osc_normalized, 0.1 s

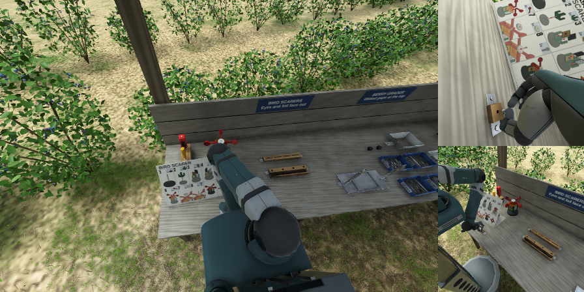R 279 66 34, 20 -20 -96, 81 58 5, 0, tips 17 35 106, 19 55 108, 6 44 68. Base. Camera 13 160 1051, 59 -11 -80, -17 -98 0

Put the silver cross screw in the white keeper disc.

[0.048, 0.005, 0.084, 0.000, 0.000, 0.000, 1.00, 0.000, 0.000, 0.000, 0.000, 0.000, 0.000, 0.000, 0.000, 0.000, 0.000, 0.000, 0.000]
